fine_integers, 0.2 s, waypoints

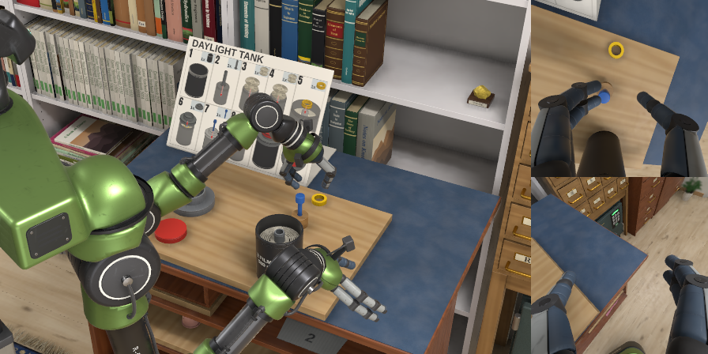R 571 -299 141, 69 -31 -66, -41 -91 0, 124, tips 0 -71 145, 12 70 146, -12 70 147. L 733 18 144, 30 6 -95, 50 -86 10, 49, tips 0 33 145, 12 -33 147, -12 -33 146. Camera -373 -1104 1313, 53 61 -59, 75 -66 -1
57111,-29917,14065,26467,-5728,12052,12411,0,-7136,14526,1152,6972,14647,-1151,6998,14655,73289,1782,14402,29684,8300,4746,4943,0,3348,14550,1152,-3304,14685,-1152,-3304,14616

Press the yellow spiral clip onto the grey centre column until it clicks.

57084,-29860,14097,26468,-5728,12053,12315,0,-7037,14565,1151,7009,14636,-1151,6984,14637,76672,4138,13402,29319,10765,2705,4935,0,3369,14554,1152,-3292,14712,-1151,-3343,14621
